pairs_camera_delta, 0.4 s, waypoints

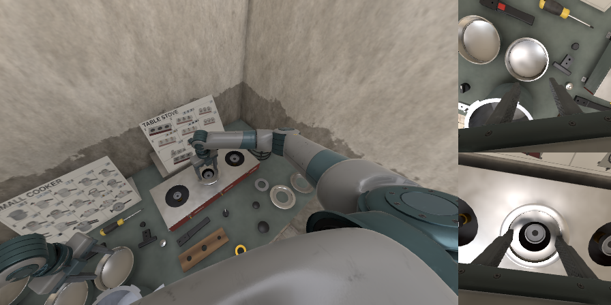R -119 110 846, 0 62 78, 78 -49 39, 90. L -445 385 530, 0 62 78, 37 -73 58, 62. Base. Camera 852, 0 -62 -78

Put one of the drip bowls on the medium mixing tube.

R: position x=+0 y=+7 z=+9 grip=+5 | L: position x=+1 y=+0 z=+0 | base forward=+0 left=+0 turn_left=+0.0
